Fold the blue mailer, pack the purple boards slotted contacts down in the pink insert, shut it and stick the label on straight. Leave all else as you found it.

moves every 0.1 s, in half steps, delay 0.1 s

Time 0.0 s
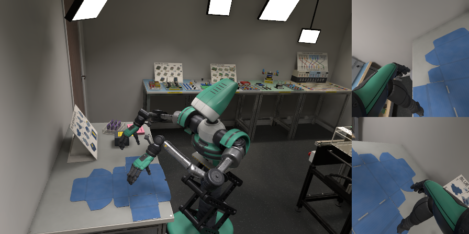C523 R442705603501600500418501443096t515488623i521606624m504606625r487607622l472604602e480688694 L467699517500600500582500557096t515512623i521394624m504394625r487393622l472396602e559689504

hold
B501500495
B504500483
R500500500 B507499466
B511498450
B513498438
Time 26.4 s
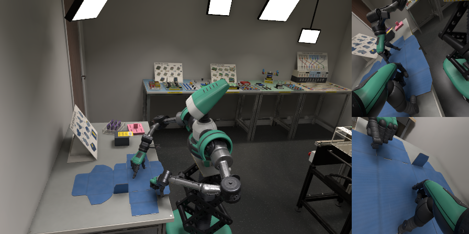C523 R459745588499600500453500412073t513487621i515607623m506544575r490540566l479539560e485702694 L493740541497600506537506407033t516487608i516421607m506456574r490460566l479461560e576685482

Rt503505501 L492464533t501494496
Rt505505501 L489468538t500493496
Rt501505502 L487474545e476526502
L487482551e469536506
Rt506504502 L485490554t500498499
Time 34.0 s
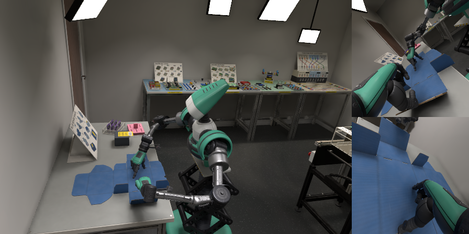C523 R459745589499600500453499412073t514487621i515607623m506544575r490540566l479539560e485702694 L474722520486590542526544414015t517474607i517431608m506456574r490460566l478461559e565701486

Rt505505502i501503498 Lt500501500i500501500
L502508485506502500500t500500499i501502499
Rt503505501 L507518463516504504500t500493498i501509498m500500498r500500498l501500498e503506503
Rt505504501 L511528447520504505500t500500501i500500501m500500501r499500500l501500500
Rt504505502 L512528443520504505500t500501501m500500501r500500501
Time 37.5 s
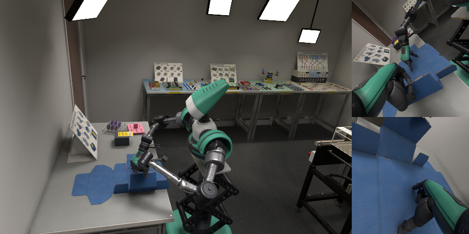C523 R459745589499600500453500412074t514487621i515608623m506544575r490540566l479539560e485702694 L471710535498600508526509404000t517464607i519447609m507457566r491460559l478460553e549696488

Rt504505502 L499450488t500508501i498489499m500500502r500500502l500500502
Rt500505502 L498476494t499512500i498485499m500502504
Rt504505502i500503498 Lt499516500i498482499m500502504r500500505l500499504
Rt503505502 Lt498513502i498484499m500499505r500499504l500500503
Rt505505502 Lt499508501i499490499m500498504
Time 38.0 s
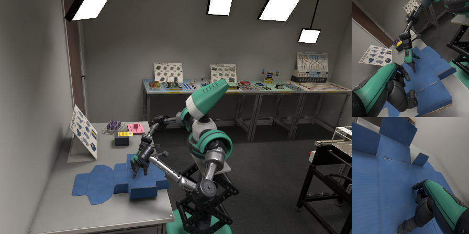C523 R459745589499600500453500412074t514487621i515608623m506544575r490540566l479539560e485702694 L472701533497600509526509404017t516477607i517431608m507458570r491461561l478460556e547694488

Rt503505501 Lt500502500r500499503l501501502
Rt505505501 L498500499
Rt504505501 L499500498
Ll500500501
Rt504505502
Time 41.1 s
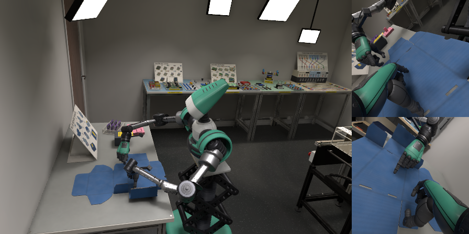C523 R434737604500600494498494400016t516525609i517568608m506544572r490540564l478540558e484697695 L456743561500600500504500400072t515513623i516394624m507456574r491459566l479461560e529709505

R463544533m500500502r500500502
R479550516m500500501r500500501l501500501
R493546504
R498538501 Li499500500
R498526501
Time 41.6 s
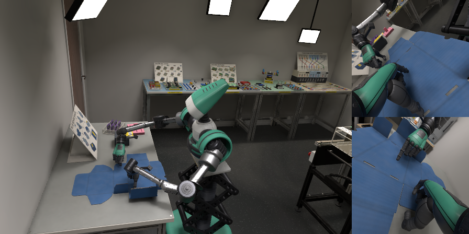C523 R426747611500600493504493400030t516516607i516578607m506544574r490540566l479539559e484701693 L456743561500600500504500400072t515513623i516395624m507456574r491459566l479461560e529710505

Rt499499500
Lt500498501
Li501499500
Rt499498501
R501514496 L498510499
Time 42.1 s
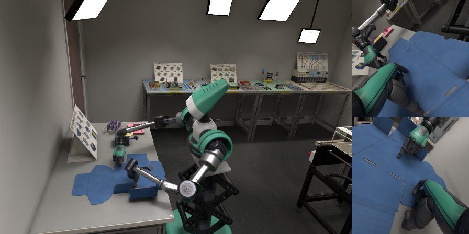C523 R426748611499600493503493400029t516517607i516578607m506544574r490540566l479539560e485701693 L456743561500600500504500400072t514513623i514395624m507456574r491459566l479461560e529710505

R503506489 L498520499t501498501
R504502482e495496497 L499524498
R505502478 L499524498
R501502481 Lt500496501
R500502485t501500500
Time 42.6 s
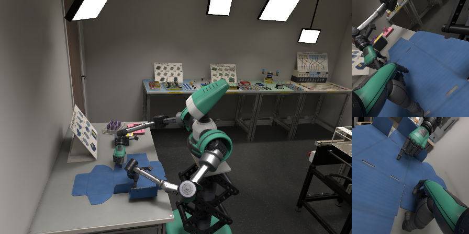C523 R427748609500600493504493400031t515515607i516578607m506544574r490540566l479539560e484700693 L456744561499600500504500400073t515514622i515394624m507456574r491459566l479461560e529710505

R498500492
R498496494 Lt500495502
R498492494
R498486494t501502499
R500482492 Lt500494502
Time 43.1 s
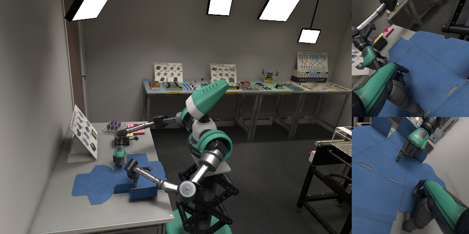C523 R427747607500600493504493400032t515513608i516578607m506544574r490540566l479539560e483700692 L456744561499600500504501400074t515514622i515394624m507456574r491459566l479461560e529710505

R499478490t501503498
R501474487 Lt500494502
R502468483t502504498 Lt500493502
R504466476
R506466469
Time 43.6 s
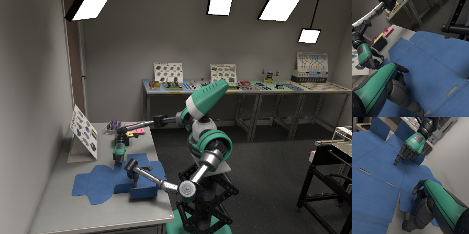C523 R427741606500600493504493400032t515514608i516578607m506544574r490540566l479539560e482699692 L456744561499600500504500400073t515514623i516394624m507456574r491459566l479461560e529710505

R507468463
R507472457 Lt500492502
R510476452
R511484447t501502499
R510492446 Lt500492503
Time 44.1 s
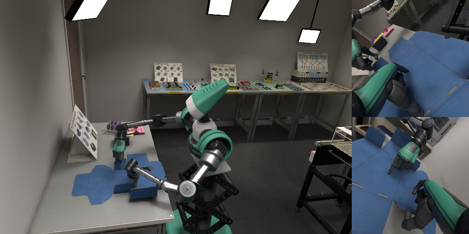C523 R429731598500600493504493400028t516517606i516578607m506544574r490540566l479539560e479696686 L456744561499600500504500400073t515513622i515394623m507456574r491459566l479461560e529710505

R508500446t501499500 Li500501500
R508500446e489494468
R508508446t500498500 Lt500492502
R508514446
R507524448
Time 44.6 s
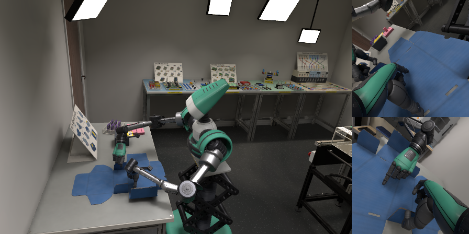C523 R432731585500600493504493400029t517517607i516578607m506544574r490540566l479539560e477695679 L456744561499600500504500400072t515513623i515395624m507456574r491459566l479461560e529710505

R505532455 Lt500491503
R504538468t499499500
R501544481
R498544492t499498500 Lt500490503
R498538499
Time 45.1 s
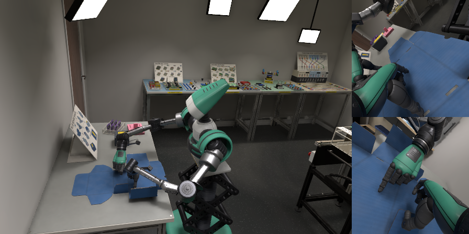C523 R434739576500600493504493400030t516516607i516578607m506544574r490540566l479539560e477698672 L456744561499600500504500400072t515513623i515395624m507456574r491459566l479461560e529710505

R497532503 Li499499500
R493506514
R489456536
R484414556e494460547
R480404572
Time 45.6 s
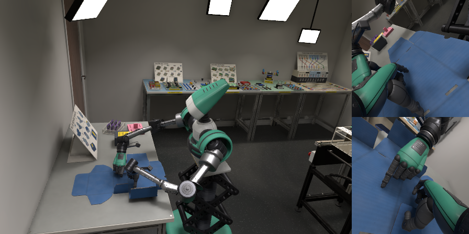C523 R434741579500600493504493400031t516515607i516578607m506544574r490540566l479539560e478700674 L456744561499600500504500400072t515512623i515393623m507456574r491459566l479461560e529710505

R485416583 Li500502500
R497434592t500501500
R524456591 Li500502501
R562480579
R593500562e549494592 Lt499490503
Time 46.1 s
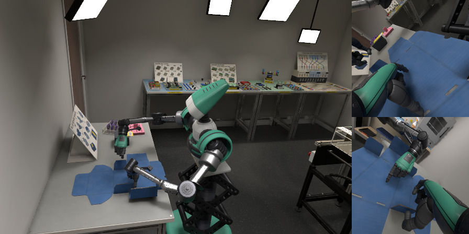C523 R433722600499600492503492400030t516516607i516578607m506544574r490540566l479539560e480692691 L456744561499600500504500400073t515512623i515393623m507456574r491459566l479461560e529710505

R605512553e557492590 Li499503501
R606526549t500499500e563492583 Li500503501
R601540546501500498500e567492575
R599554544e570488568
R596564543e570484562 Li500504501
